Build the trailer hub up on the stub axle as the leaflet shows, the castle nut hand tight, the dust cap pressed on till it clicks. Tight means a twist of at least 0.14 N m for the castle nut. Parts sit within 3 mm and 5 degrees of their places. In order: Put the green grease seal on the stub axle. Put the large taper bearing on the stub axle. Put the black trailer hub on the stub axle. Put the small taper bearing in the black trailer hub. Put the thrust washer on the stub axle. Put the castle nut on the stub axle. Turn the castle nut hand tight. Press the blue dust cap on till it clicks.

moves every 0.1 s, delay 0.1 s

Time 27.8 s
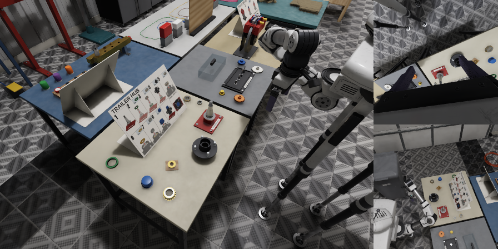C550 R578638388500600500432500427110e588620469

hold
B500501500
B500505500
B501510500
B501515500
B501520500
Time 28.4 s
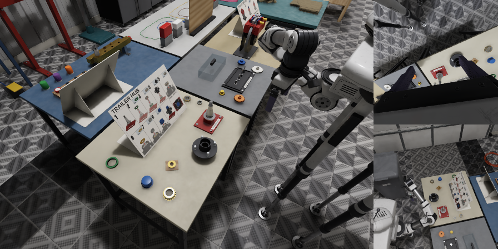C550 R578638388500600500432500427110e587620467

B501525501
B502529501
B502533501
B502536500
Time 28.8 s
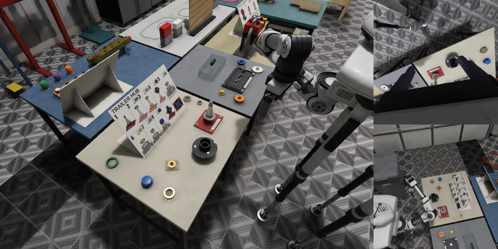C550 R570638380500600500432500427110e579620460

B502538500
B502540500
B502542501
B503544501
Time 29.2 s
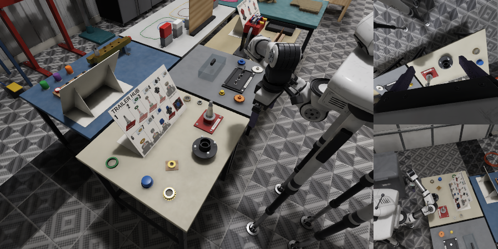C550 R558638369500600500432500427110e568620449

B503544501
B503544500
B502543500
B502542501
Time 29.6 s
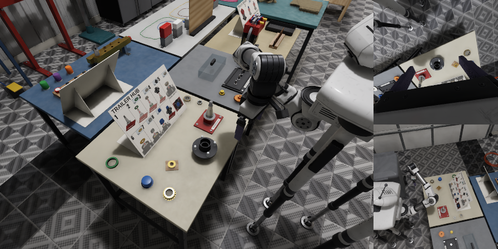C550 R544638355500600500432500426110e554620436

B502540501
B502538501
B502535500
B502532500
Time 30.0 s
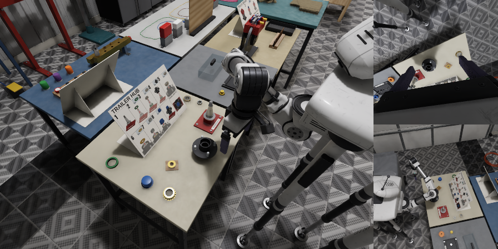C550 R532638343500600500432500426110e541620423

B502527500
B501523501
B501519501
B501514500
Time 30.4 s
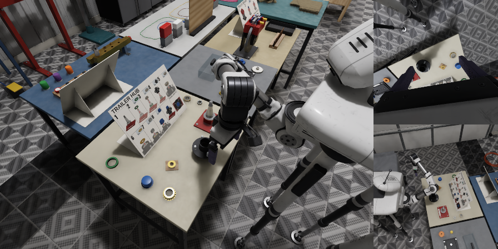C550 R523638335500600500432500426110e533620415

B501509500
hold
hold
hold
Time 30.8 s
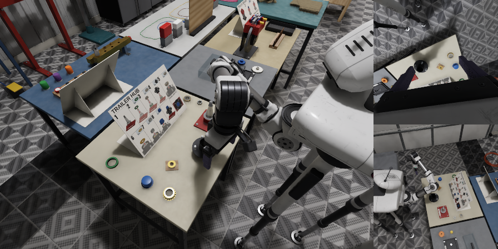C550 R520638332500600500432500426110e529620412

R496502502500504500474
R490505503499508499500
R483508505498514498500
R477512508497520498500
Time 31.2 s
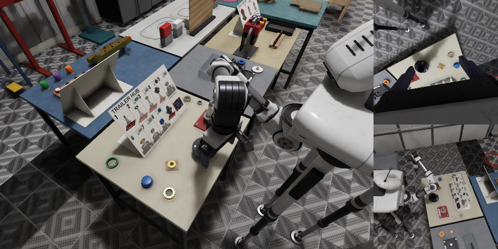C550 R518639332501600499428500430110e530620413

R469517510496526498500
R463521511495531498500
R459523512495533498500
R458524513495534499500
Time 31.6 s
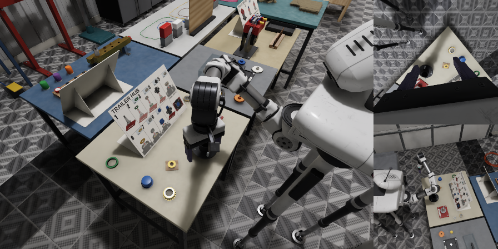C550 R506646336503600493408500460084e531623419

R457524513494535500500
R456524514494535501500
R456525514494535502500
R456526514494535502500e496521510
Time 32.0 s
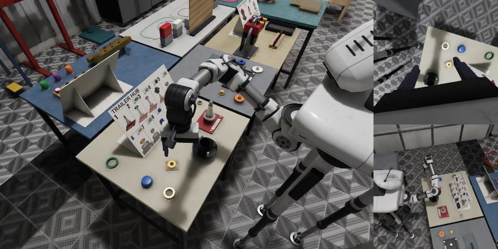C550 R488656341499599484401500510084e533627424

R455527514494536503500e493524508
R454528514495536504500e496516505
R455529514496535505500
R456529515496535505500
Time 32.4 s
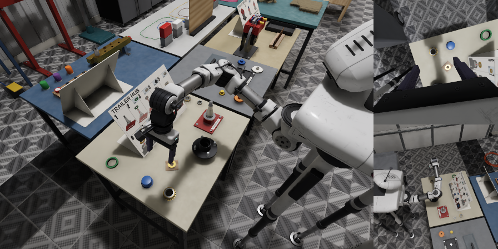C550 R469668347486597481419500559084e532634427

R455530516496535505500
R454531516497535506500
R455532516498535507500
R456533516499535507500
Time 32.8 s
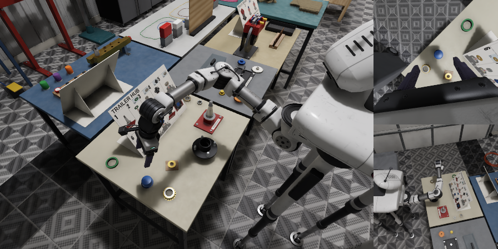C550 R452679353473595485453501588084e530637426

R456534517499535507500
R455535517500536507500
R455537518501536506500
R456538518502535506500
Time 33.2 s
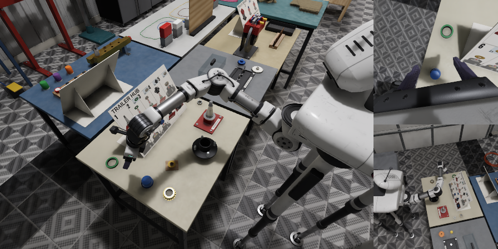C550 R431695361460592503509500600084e523640418

R459538519502532506500
R462537518503529505500
R468534516503523504500
R474530512502517503500
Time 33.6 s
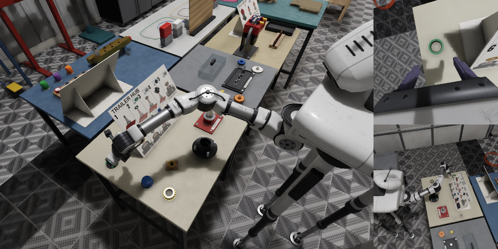C550 R413712369461589525554500584084e513650403

R483524510501510502500
R489517506501505501500
R495508503501502501500
hold
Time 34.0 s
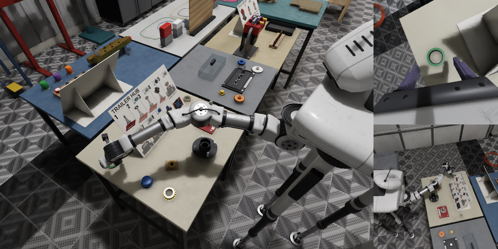C550 R406722374464587533567500574084e508659392

R500500500
hold
hold
hold
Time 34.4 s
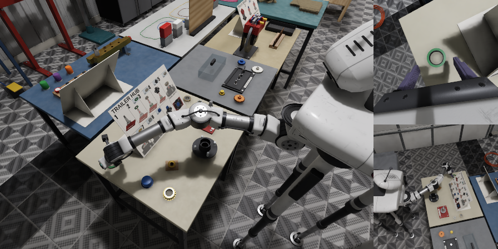C550 R405723374463587534568500573084e508659391

hold
R499499499
hold
hold
hold
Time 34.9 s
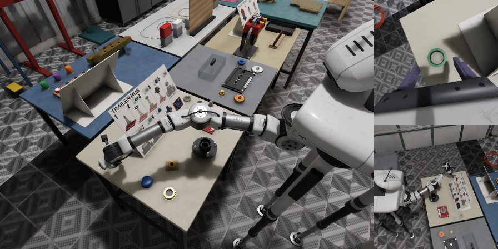C550 R404723374463587534568500573084e508659390

R498508503
R495515507
R492523509
R491525510
